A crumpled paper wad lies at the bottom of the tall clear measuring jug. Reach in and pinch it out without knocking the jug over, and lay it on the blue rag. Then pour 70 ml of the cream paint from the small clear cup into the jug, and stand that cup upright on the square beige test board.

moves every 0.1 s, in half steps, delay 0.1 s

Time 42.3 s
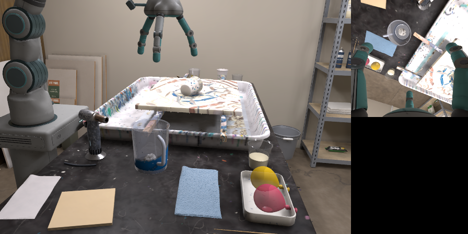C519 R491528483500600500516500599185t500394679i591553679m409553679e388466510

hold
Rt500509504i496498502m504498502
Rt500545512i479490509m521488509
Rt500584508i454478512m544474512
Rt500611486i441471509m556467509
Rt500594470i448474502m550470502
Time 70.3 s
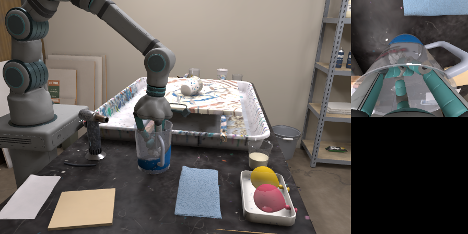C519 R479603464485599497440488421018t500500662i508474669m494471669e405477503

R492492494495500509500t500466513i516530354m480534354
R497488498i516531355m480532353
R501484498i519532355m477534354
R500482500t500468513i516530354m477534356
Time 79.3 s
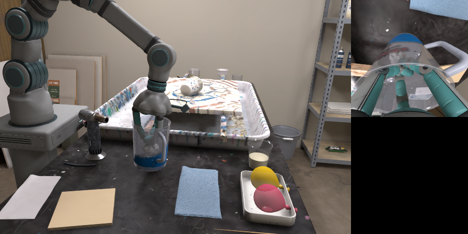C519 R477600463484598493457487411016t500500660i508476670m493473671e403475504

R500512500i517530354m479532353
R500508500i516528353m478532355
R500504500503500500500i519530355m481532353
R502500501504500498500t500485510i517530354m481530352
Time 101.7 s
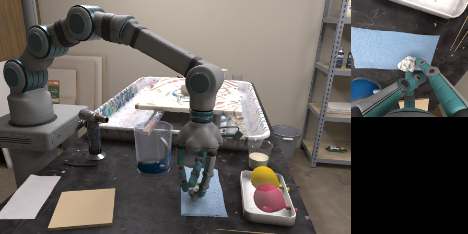C519 R516608421497600494457493410041t500535658i521518690m475513690e433506482

R497454490
R498440493
R498424496
R498422499
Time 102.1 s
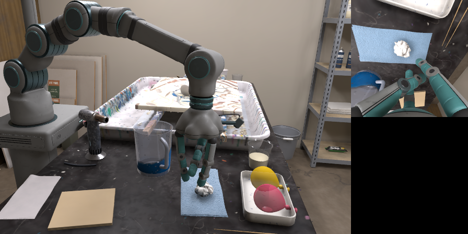C519 R516595419497600494457493410040t500535658i521518690m476513690e430502482

R500450500
hold
hold
hold
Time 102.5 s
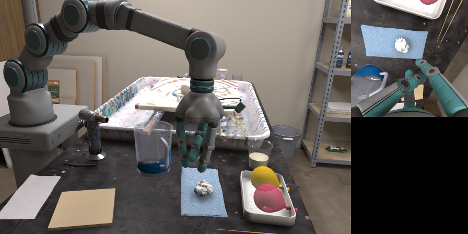C519 R516589419497600494457493410040t500535658i521518690m476513690e430501482

hold
Rt500499502i501501500m499501500
Rt500478516i513507502m488507501
Rt500441530i537519501m465521501
Rt500405528i556528495m444533494
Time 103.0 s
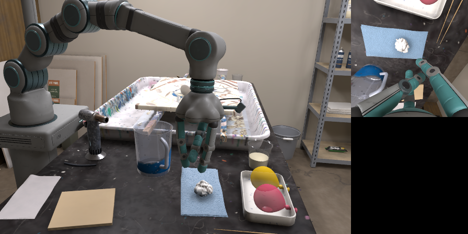C519 R516589419497600494457493410041t500523668i527521691m471516691e430501482

Rt500384504i551525491m447532489
Rt500420493i539519488m462522488
Rt500462490
Rt500486494i511505495m492505496
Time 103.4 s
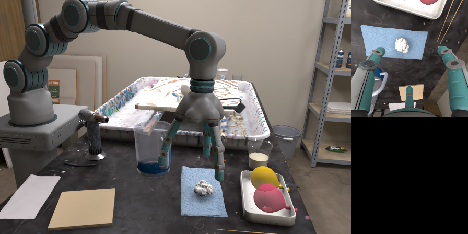C519 R516589419497600494457493410168t500409685i581548684m416548683e430501482

hold
R502496504500496500500t500502497i495497499m505497499
R512484514500484497500t500513499i490494500m510494500
R520472526502470494500i491495499m509495499
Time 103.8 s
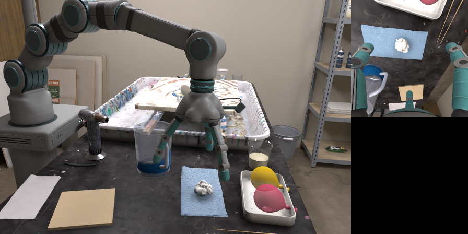C519 R516589420497600494458493410185t500397679i590552680m410552679e430501482

R525468530502464494500t500509499i491495499m509495499
R525468530502464494500t500505500i491495500m509495500
R525468530501464493500t500504500i490494500m510494500
R525468530501464493500t500505500i490494500m511494500
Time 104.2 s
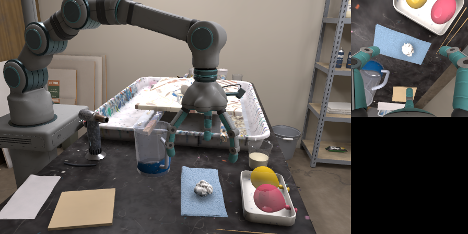C519 R521582426502600495481495402157t500412679i576544679m423544679e429498485

R524472531502464494500t500507500i490494500m510494500
R524474531502464494500t500508500i490494500m510494500
R526476532499466494500t500508500i490494500m510494500
R526480532498466493500t500508500i490494500m510494500
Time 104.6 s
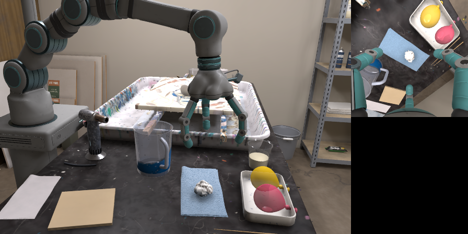C519 R528576434509600497512496401130t500421679i563536679m437536679e428496489

R526484532496464492500t500508500i496498500m504498500
R524488531495466494500t500509500i496498500m504498500
R524490531493466492500t500509500i497498500m503498500
R524492534495466491500t500509500
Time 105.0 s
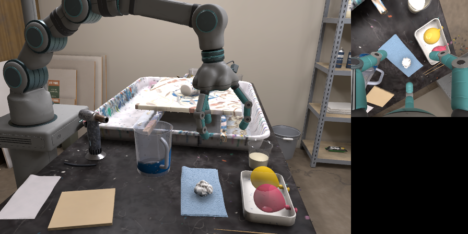C519 R533573440514599497535492407114t500430679i556532679m444533679e428494491

R526494532495466491500t500507499i487493498m513493498
R526498532493466492500t500503500i499500500m501500500
R524498534492466491500t500509499i490494498m510494498
R524500531493466489500t500500501i505503501m495503501
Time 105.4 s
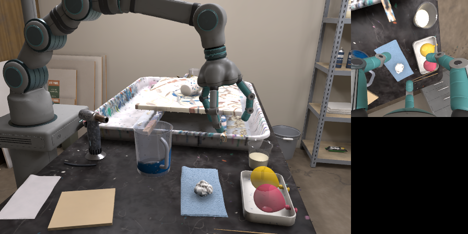C519 R539571447521598497558485420095t500439678i548528678m452528678e427492494

R522502530495464491500
R524502528493464492500
R522506527491466493500t500498500
R522510527489468491500
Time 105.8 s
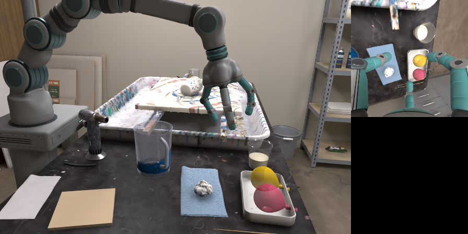C519 R545572455529596498578475442101t500439679i552530679m448530679e426491497

R522512527489468491500
R520514526489466491500
R518516522489466491500
R520514520489466491500
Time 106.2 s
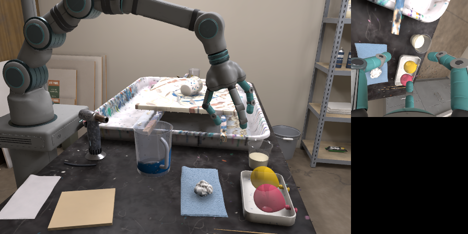C519 R549574460535594498587467463102t500439679i553530679m447531679e426491499

R520518523491466493500
R520518523491466493500
R518518522489468491500
R517514518489470491500
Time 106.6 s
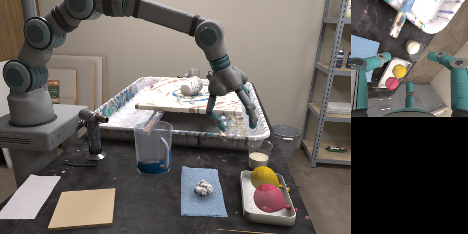C519 R554579466541591501591459493103t500439679i553530679m447531679e427492501

R510508510494482495500
hold
hold
R503504500
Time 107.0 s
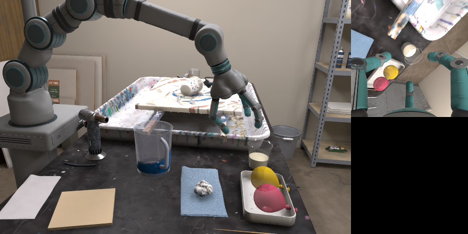C519 R556580468544590502590456505103t500439679i553530679m447531679e427492501

R520526500
R537552501
R542566502
R542562502
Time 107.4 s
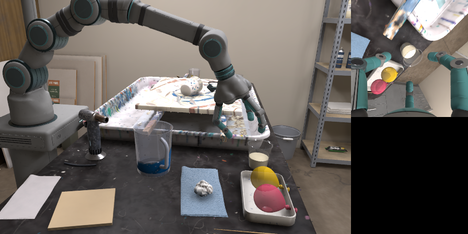C519 R562588468543590502590457505103t500439679i553530679m447531679e434501500

R533554500
R523546500
R517538501
R516538502
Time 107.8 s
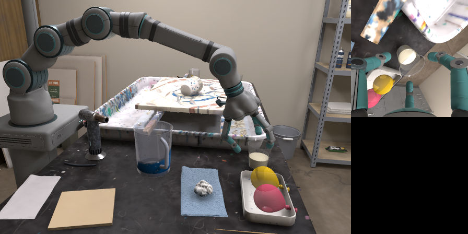C519 R568599468543590502590457505103t500439679i553530679m447531679e440510500

R514538501
R514536501
R510522500
R503506500
